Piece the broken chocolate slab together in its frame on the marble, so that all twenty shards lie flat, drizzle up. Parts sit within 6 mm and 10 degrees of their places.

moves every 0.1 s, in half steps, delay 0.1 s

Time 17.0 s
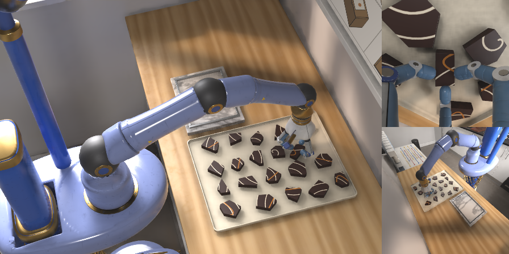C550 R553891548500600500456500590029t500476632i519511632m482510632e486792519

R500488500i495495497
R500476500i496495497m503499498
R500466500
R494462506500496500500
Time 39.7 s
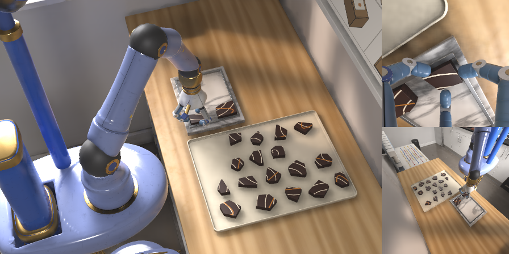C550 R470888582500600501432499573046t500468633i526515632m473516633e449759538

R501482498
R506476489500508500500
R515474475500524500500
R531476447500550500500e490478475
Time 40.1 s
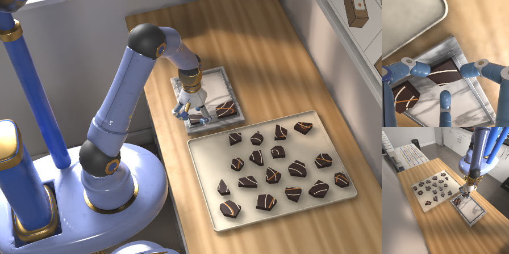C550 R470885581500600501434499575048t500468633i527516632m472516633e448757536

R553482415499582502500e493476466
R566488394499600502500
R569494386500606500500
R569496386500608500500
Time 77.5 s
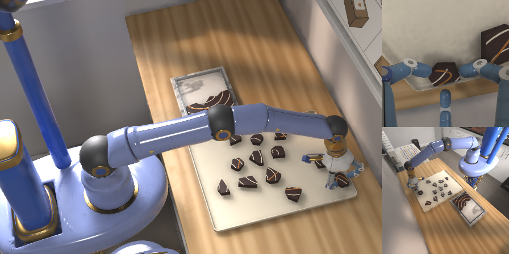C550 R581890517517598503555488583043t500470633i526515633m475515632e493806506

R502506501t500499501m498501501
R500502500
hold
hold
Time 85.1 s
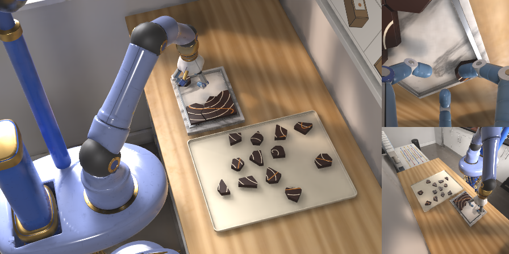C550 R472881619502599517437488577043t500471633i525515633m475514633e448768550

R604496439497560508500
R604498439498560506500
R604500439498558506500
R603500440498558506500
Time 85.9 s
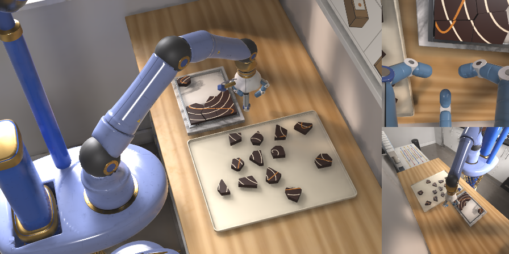C550 R519880593505599510524489596043t500471633i525515633m475515633e463773541

R604500439499560502500
R604502439499560502500
R604506439500560500500
R603510440500558500500
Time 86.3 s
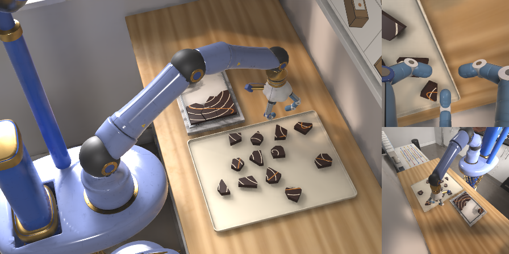C550 R542881579506600506565492576043t500471633i525515633m475515633e473783538

R585512449501548498500
R558512467501534498500
R532508481501518498500
R513504494501506498500
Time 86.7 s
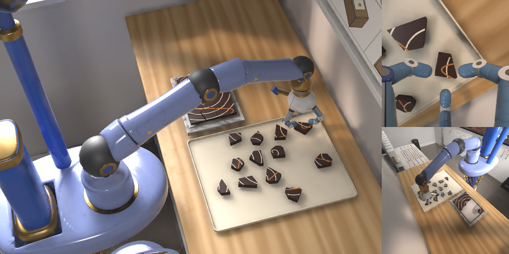C550 R558883570507600504585492551043t500471633i525514633m475515633e482799535

hold
hold
hold
R500514500
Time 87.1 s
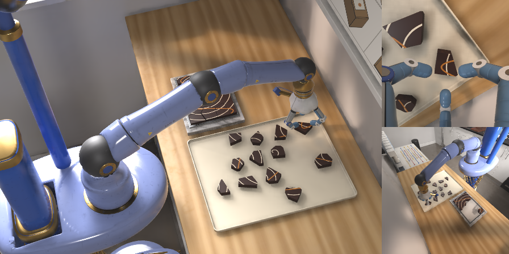C550 R559884569508600504586491550043t500471633i525514633m475515633e482801534

R500530500
R502532501
R502526501
R502518501
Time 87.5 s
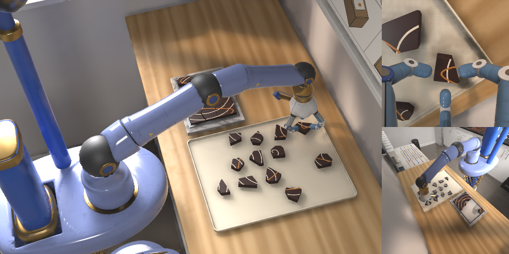C550 R559889570508600504586491550043t500471633i525514633m475515633e483804535

R500512500
R500506500
hold
hold
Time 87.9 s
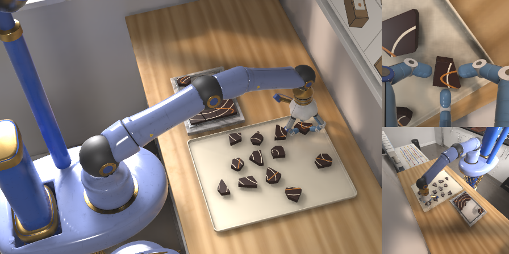C550 R560892570508600504586491550043t500471633i525514633m475515633e484806535

hold
Rt500506500i495497500m504497500
hold
Rm504497500
Rt500503500i495497500m505498500
Rt500499499i499499499m501500499
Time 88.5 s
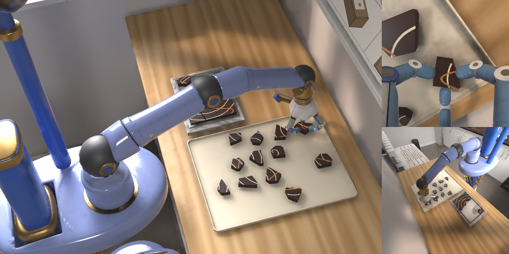C550 R560892570508600504586491550033t500475633i521513633m478512633e484806535

Rt500501498i496497497m504498498
Rt500504497i493496495m507497496
hold
R500496500t500504498m506497497
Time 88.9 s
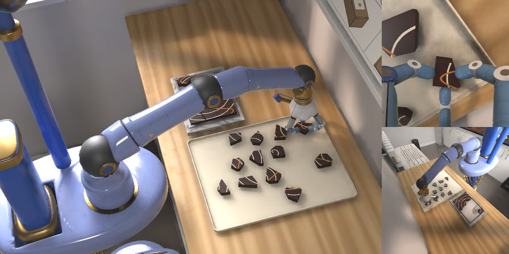C550 R560892570508600504586491550033t500475632i521512633m479512632e484806535

R500488500
R500476500
R498466499
R492464506499494502500
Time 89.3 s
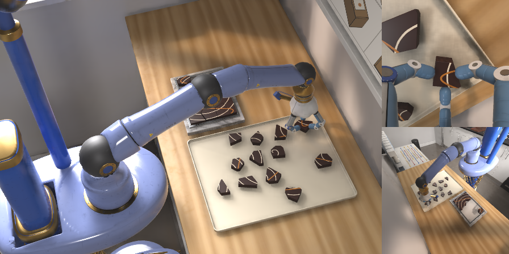C550 R560888570508600504586491550033t500475633i521512633m479512632e483805534

R480466514497480501500
R457472532496456501500
R431476552495426502500
R414484565494408504500t500505497i492495496m507495496
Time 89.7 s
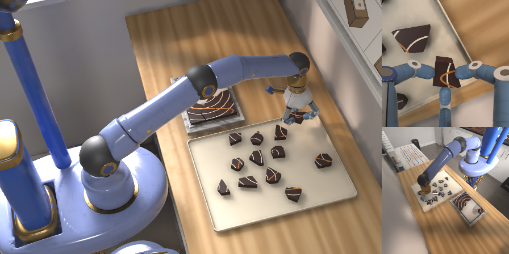C550 R553881575506600504571493570033t500475633i521512633m479512632e480797536

R411490569494402504500t500506497i491494495m508495495
R411494569496402505500m508495495
R409498568498402506500e471476524
R409500568498402506500
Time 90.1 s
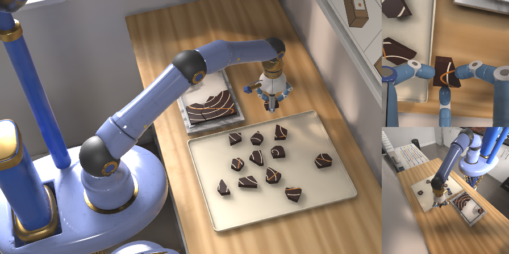C550 R532880590501600504504496600033t500475633i521512633m480511632e473787540

R410500570499402504500
R411500569501402504500
R411500569502402505500
R411502569504404506500
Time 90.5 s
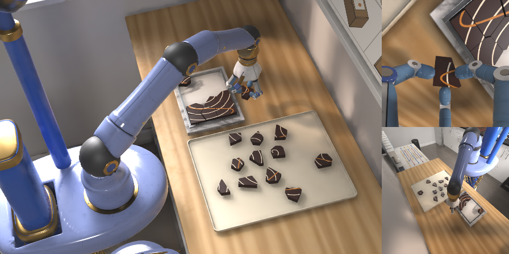C550 R512880605497600502434496575033t500475633i521512633m480511632e467784545

R411504569504404506500
R425504559504418506500
R449504537505444504500
R472502520504470501500
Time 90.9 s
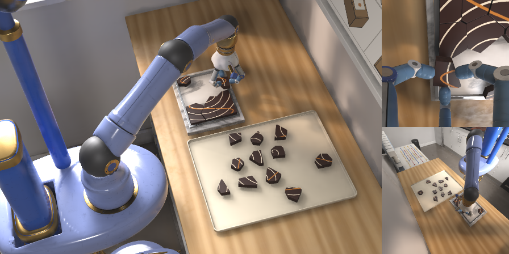C550 R494880618492600501402492519033t500475633i521512633m480511632e464786550

R489500507502490501500
Rt500505497i492495495m506496496
Ri494495496m504496497
hold
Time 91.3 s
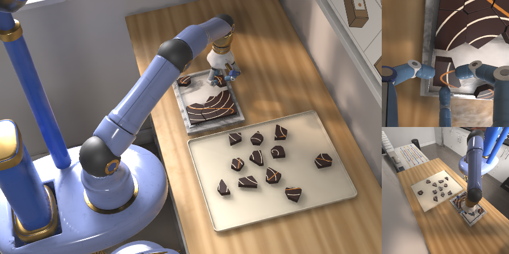C550 R492881619491600502401491511033t500475633i521512633m479511632e463786551

R500500500500500500500
hold
R500508500500504500500
R502514501497506501500
R502518501
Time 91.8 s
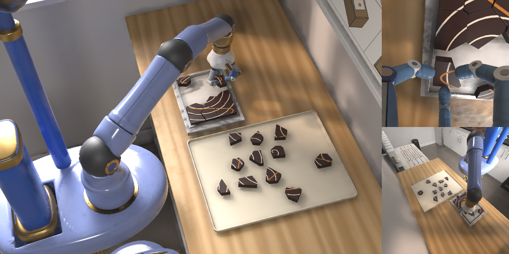C550 R492881619491600502401491512033t500475633i521512633m479510632e463787551

R500520500500502500500
R499518497
R501518498
R503514499m505498497
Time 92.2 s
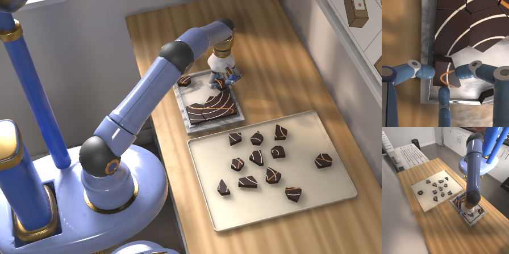C550 R492886619491600501401491514033t500475633i521512633m479510632e464789552

R503510497
R506504496
R505500498
R503498499
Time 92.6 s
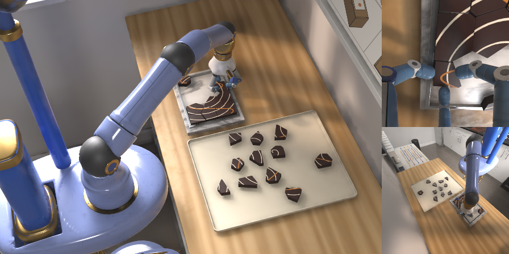C550 R493888619491600501401491514032t500475633i521512633m479510632e465791553

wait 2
Rt500502499i497497498m502499499
Rt500499500i499500500m501500500
Ri501501500m499501500
Rt500498500i502501500m498501500
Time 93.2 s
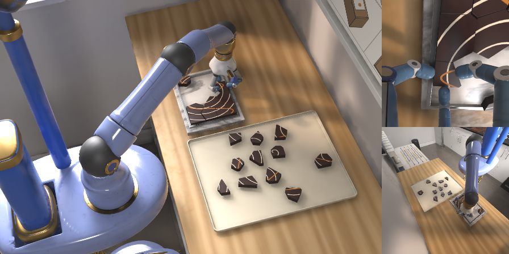C550 R493888619491600501401491514033t500474633i521512633m479510632e465791552

Rt500497500i503501500m497501500
Rt500498500i503502500m497502500
Rm498502500
Ri501501500m499502501
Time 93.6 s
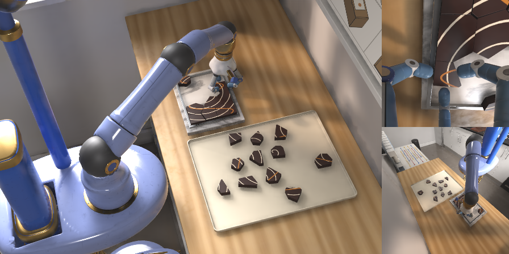C550 R493888619491600501401491514039t500472633i524513633m476512632e465791552

R500492500
R500482500
R501476490500502500500m500501500
R502474475498508499500
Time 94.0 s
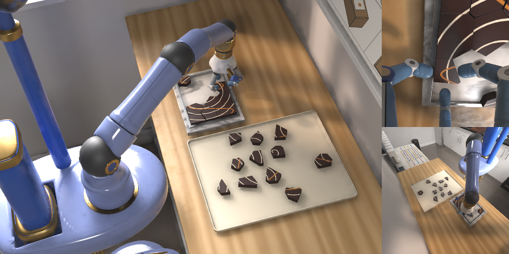C550 R493886619491600502401491514040t500472633i525514633m476513633e464790552

R507476449499518497500
R512480417497528497500
R516486393495534496500
R515492389495538496500
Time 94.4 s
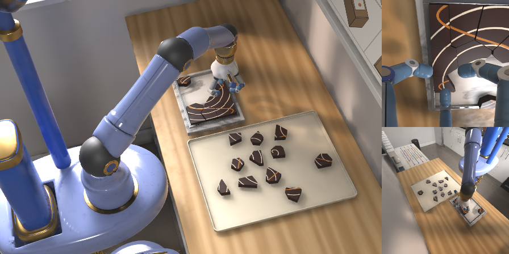C550 R495881605494600501405493530041t500472633i525514633m476514633e464779545

R514498391497538497500
R514502391497538497500
R515504389497538497500e486460461
R513508390497536497500e487466464
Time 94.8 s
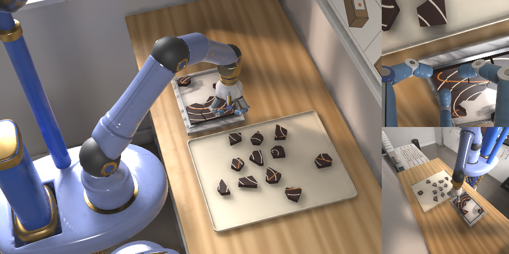C550 R499881580497600501418497557041t500472633i525514633m476514633e463766533

R511510408497530497500
R509510437496522499500
R505506468498512499500
R502504488498504499500
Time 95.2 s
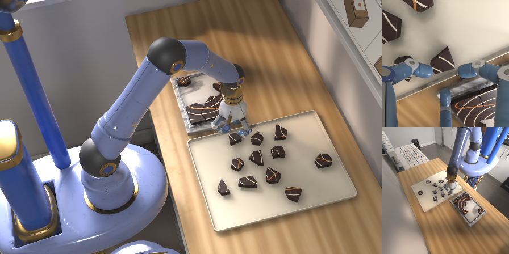C550 R502883563499600500431499572041t500472633i525514633m476514633e461761526

hold
R500500500
hold
R500508500
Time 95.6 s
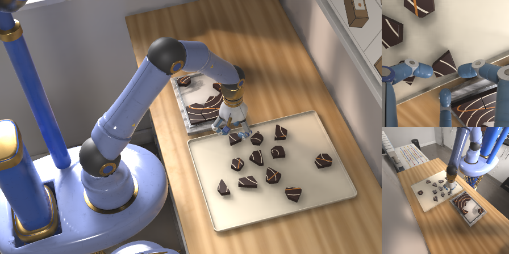C550 R502883562500600500431500573041t500472633i525514633m476514633e461761526

R502522501503498499500
R502530501
R500528500
R500522500
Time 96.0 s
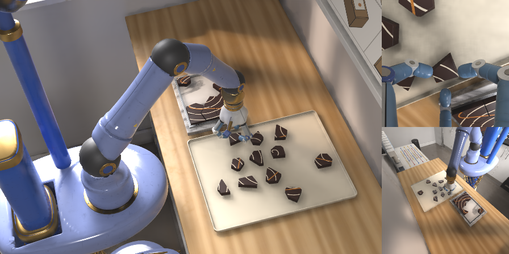C550 R502888562500600501431499572041t500472633i525514633m476514633e463763526

R500516500
R500510500
hold
hold
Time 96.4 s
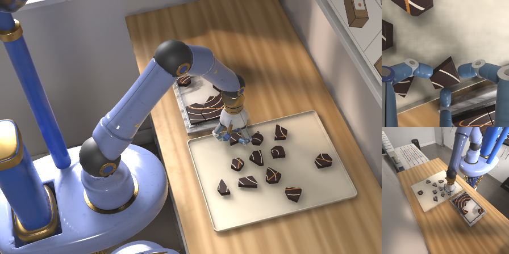C550 R502892563500600501431499572041t500472633i525514633m476514633e465765528

hold
Rt500505500i495498500m504497500
hold
Rt500505500i495498500m504497500
Rt500503500i495497500m505498500
Rt500499500i498498499m502499499
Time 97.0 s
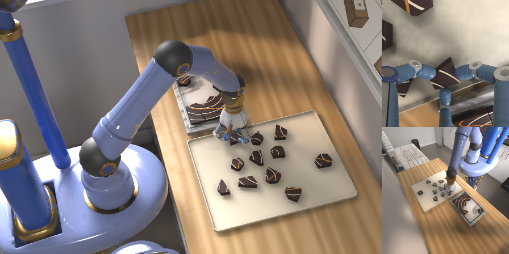C550 R502892563500600501431500572032t500476633i520512633m479512633e465765528

Rt500502498i495497496m506497496
Rt500505496i492495494m509495494
Rt500506496
R500496500
R500488500m507494495
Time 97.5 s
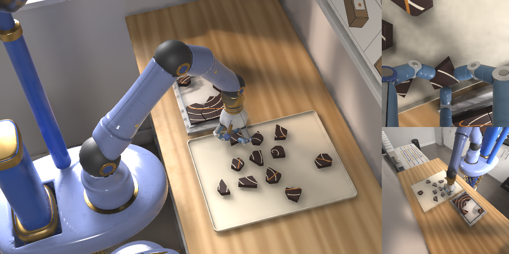C550 R502892563500600501431500572030t500475632i519511632m481512632e465765528

R500476500m507493495
R500466500
R498464506500508500500
R497466516500522500500
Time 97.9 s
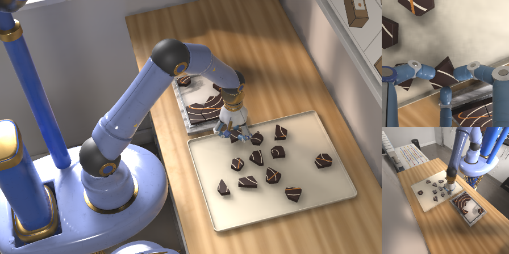C550 R502887563500600501431500572030t500475632i519511632m481512632e463762526

R496472537500546500500
R490478558499576502500
R488486572499596502500
R488492578500602500500i494497497m507492495
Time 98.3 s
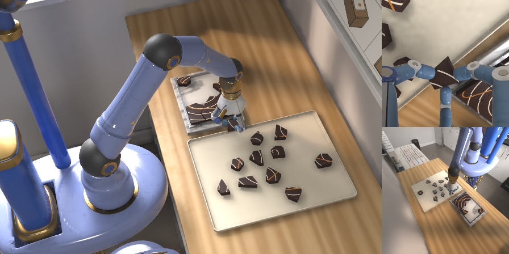C550 R501881570500600501460499592030t500475632i519510632m481512632e458761531

R488496578500602500500
R488498576501602498500
R487498576499602497500
R486498578500602500500
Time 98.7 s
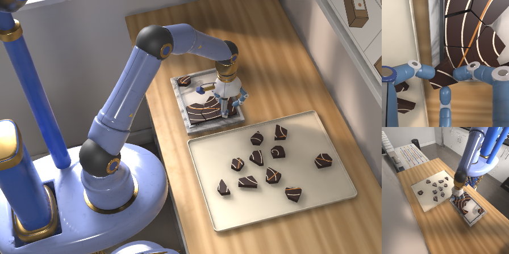C550 R498880587500600500536500593030t500475632i518511632m480511633e451765544

R488500578501602498500e466538560
R488500576501602498500e465542558
R487500576501602498500t500507496i495496497m507492494
R487502576501602498500
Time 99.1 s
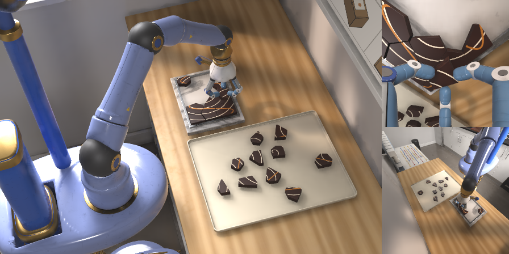C550 R494879604500600499592501540030t500475632i518511632m480511633e444774557

R488502576501602498500
R488504576501602498500
R489504564501586498500
R491504544503558499500
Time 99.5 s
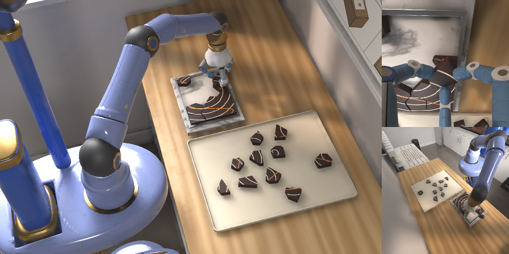C550 R491880621499600498593500464030t500475632i518510632m480511632e440787567

R496504524503532499500i496497498m506491495
hold
hold
hold
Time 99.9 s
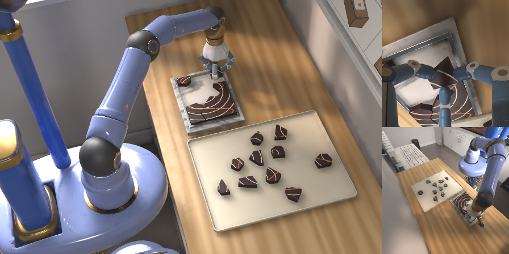C550 R490881628500600499579500439030t500474632i518510632m480511632e439793570

Rt500506496i498498499m505493495
Rt500505497i499499500m504494497
R502504501502502501500t500506497
R503512499503504499500
